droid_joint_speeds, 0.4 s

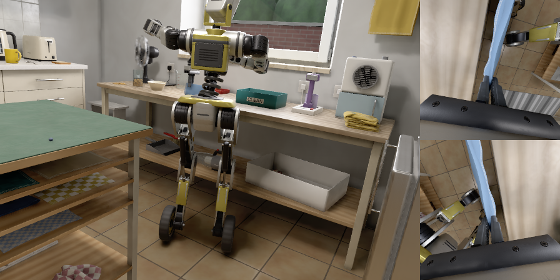R joints 69 8 -83 110 75 -98 32, 287 48 886, -7 3 -100, 92 -38 -7, 7. L joints 109 46 -125 123 -86 68 139, 344 187 885, -7 3 -100, -92 38 7, 6. Torso joints 399. Base. Camera -1634 -275 1121, 95 15 -28, 18 -98 8

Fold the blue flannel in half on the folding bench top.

[-0.15, 0.08, -0.13, -0.15, -0.16, 0.19, -0.20, 0.93, -0.26, -0.15, -0.05, -0.22, -0.14, -0.14, 0.00, 0.94, 0.000, 0.000, 0.000, 0.000]
